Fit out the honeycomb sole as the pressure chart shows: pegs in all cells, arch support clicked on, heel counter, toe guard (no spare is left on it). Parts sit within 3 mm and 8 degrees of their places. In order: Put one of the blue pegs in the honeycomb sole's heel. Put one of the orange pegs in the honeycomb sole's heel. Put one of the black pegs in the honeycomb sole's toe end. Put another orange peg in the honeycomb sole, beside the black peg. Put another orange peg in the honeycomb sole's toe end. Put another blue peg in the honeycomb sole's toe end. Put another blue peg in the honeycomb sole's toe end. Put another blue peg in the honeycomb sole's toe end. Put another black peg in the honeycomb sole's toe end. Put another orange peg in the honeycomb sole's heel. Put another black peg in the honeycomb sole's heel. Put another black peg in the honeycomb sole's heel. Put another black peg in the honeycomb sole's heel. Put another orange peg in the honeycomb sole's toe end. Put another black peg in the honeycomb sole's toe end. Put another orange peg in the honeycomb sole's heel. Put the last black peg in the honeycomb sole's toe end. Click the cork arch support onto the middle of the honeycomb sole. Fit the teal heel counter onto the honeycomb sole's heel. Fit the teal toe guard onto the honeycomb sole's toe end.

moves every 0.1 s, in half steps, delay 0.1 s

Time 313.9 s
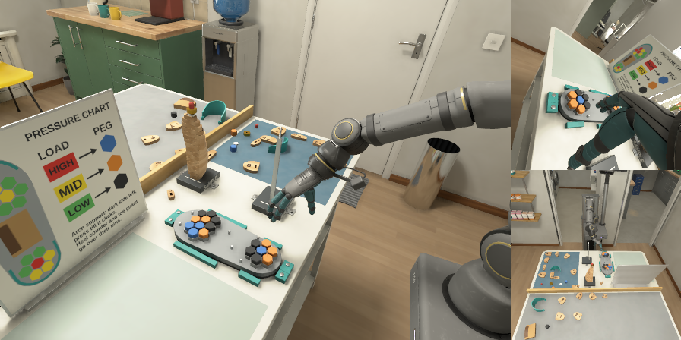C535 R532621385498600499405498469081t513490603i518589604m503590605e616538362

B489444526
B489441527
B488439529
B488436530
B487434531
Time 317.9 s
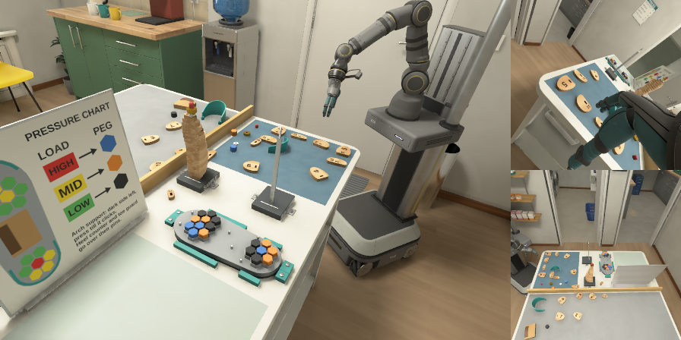C535 R580621535499600497458497409081t513490603i518589604m503590605e654538582

B499495502
B500497501
B503495502
B508489503
B513481504
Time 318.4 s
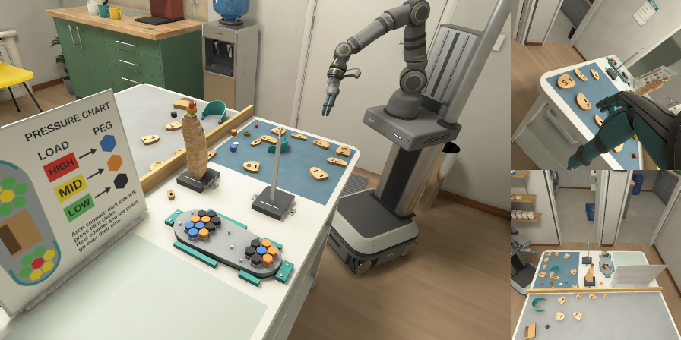C535 R579621536499600498459497409081t513490603i518589604m503590605e653538585

B517474506
B521468507
B526462509
B529457510
B532452511
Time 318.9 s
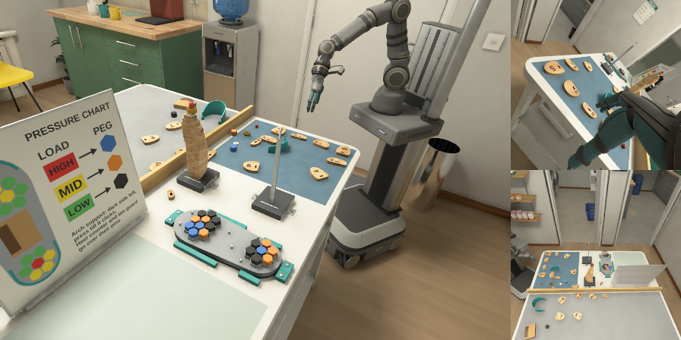C535 R563621543499600498462497408081t513490603i518589604m503590605e637538593

B535448512
B538445513
B539442514
B540441514
B540440514
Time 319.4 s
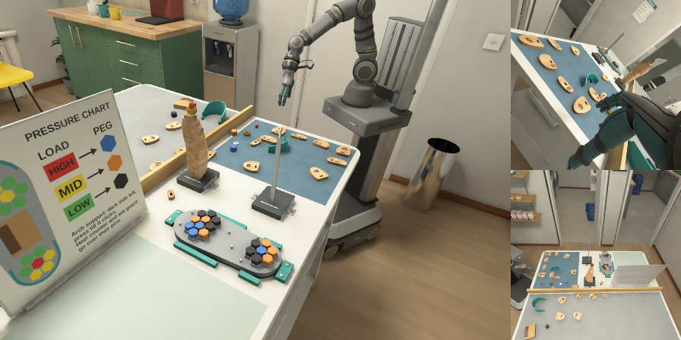C535 R535621554499600498466498406081t513490603i518589604m503590605e608538607

B540441514
B540442514
B539443513
B536446512
B533450512
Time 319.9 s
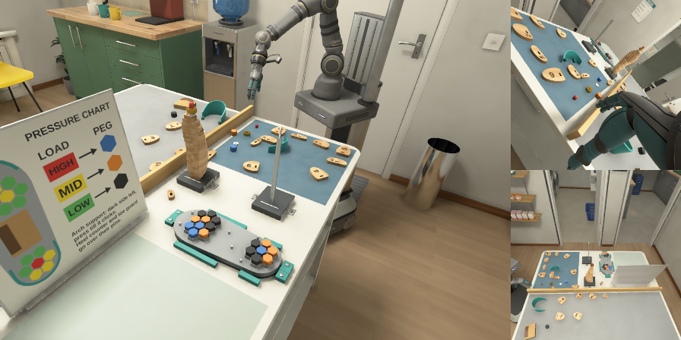C535 R504621565500600498471498404081t513490603i518589604m503590605e574538621

B531454511
B528459510
B524464508
B520470507
B515477505
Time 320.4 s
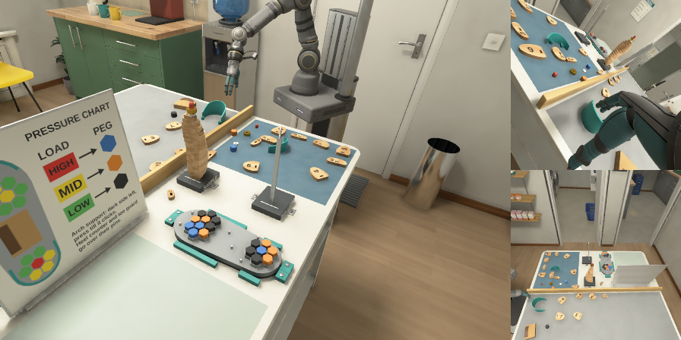C535 R481621572500600497474498403081t513490603i518589604m503590605e548538631

B510484504
B506491502
hold
hold
hold
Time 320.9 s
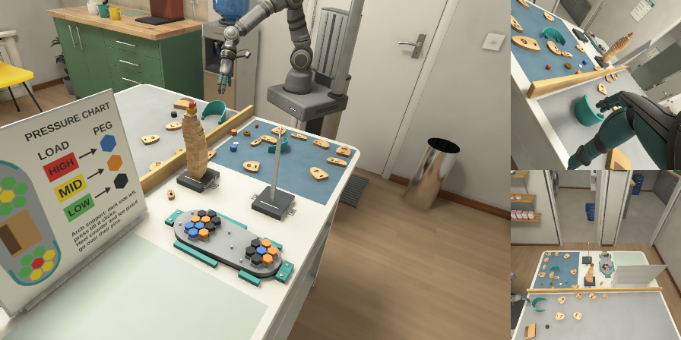C535 R475621573500600497475497403081t513490603i518589604m503590605e540538634

hold
hold
R496498499
R486496497498500500500
R464490494494502499500
R434486493488504497500e451520499
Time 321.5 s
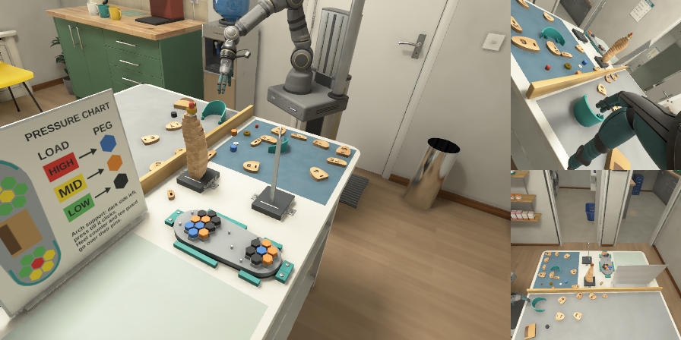C535 R475621573500600497475497403081t513490603i518589604m503590605e539538634

R403488495487506495500e430532494
R378496497487506495500e413546487
R360512503491506496500e400560478
R356530511496506499500e398572469
R362548514504504501500e405582458
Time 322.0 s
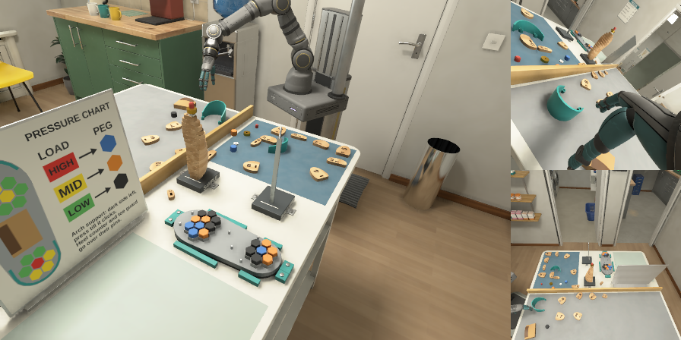C535 R454620572503599489472491405081t513490603i518589604m503590605e526545633

R378560514512502503500e416586453
R400562508515498505500e431582450
R425556504517496506500e449572454
R449544501515496505500e465556464
R469528499509496504500e481536475
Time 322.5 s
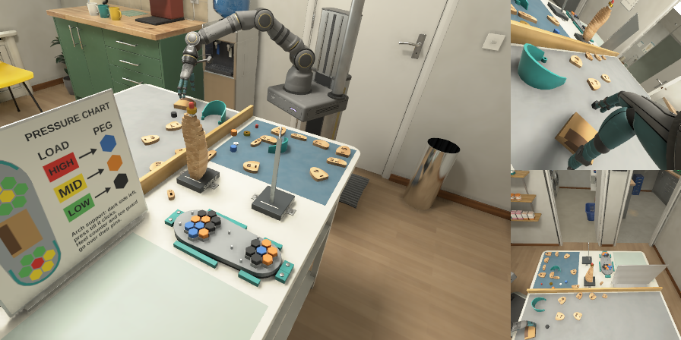C535 R433630575502600497472497404081t513490603i518589604m503590605e510561624

R484514498505498503500
hold
hold
hold
hold
Rt500504501i500496501m500495500
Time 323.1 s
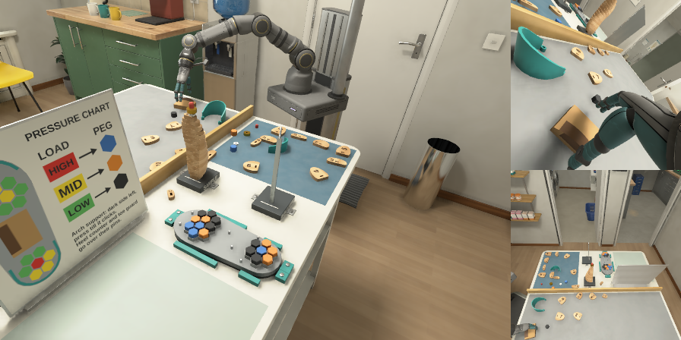C535 R431633575500600500473500404081t513490603i518589604m503590605e507565621

Ri500495501
Rt500505501m500495500
Rt500506501i500498501m500499500
Rt500501500i500499500m500499500
Rm500499500
